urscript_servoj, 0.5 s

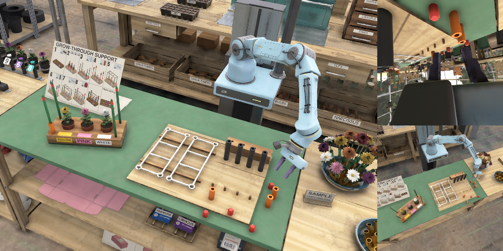R joints -52 66 -32 65 -19 49 -115, 677 336 113, 47 -31 -82, 55 83 0, 38. Torso joints 571. Base. Camera 1701 329 1064, -73 -27 -63, -39 92 5
servoj([-0.9013, 1.1549, -0.5551, 1.1316, -0.3337, 0.8583, -2.0051])
rq_move(120)
set_torso([0.571])
set_base([0.000, 0.000, 0.0000])

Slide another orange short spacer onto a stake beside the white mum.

servoj([-0.9010, 1.2453, -0.5682, 1.0288, -0.3585, 0.8393, -1.9815])
set_base([0.000, 0.000, -0.0001])
